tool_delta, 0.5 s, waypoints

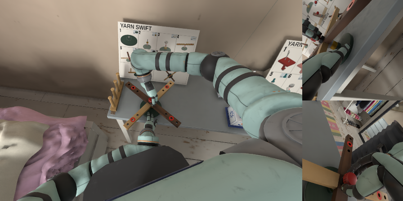R 23 578 336, 1 100 0, 43 0 -90, 23, tips 13 23 103, 18 59 105, 3 60 104. L 6 671 205, -14 99 5, -12 4 -99, 25, tips 47 -87 63, 23 -121 81, 4 -129 86. Base. Camera 671, 3 87 49, 100 -4 0

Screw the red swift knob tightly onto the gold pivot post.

R501502500500499613485t501516496i499488497m501493499 L500502505496500500486t499500500i500500500m503514513 B500500500
